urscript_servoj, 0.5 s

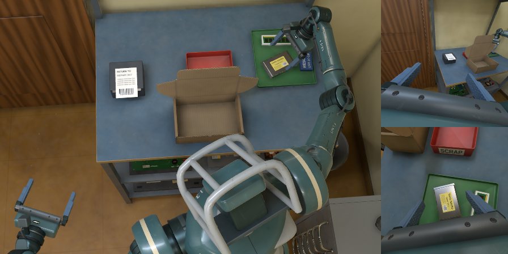R joints 57 53 -38 46 -92 102 -104, 503 -472 947, -1 50 -87, 100 1 0, 100. L joints -19 42 66 122 113 -82 135, 332 408 1166, 75 -60 -27, -65 -73 -19, 110. Torso joints 437. Base. Camera -75 190 2466, 29 -15 -94, -44 -90 1
servoj([0.9995, 0.9290, -0.6573, 0.7962, -1.6027, 1.7807, -1.8133]) # right
rq_move(23) # right
servoj([-0.3362, 0.7368, 1.1547, 2.1346, 1.9701, -1.4338, 2.3484]) # left
rq_move(0) # left
set_torso([0.437])
set_base([0.000, 0.000, 0.0000])

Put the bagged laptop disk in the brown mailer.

servoj([0.8735, 0.9058, -0.6575, 0.8614, -1.5802, 1.6638, -1.7924]) # right
rq_move(39) # right
set_base([0.000, 0.000, 0.0003])
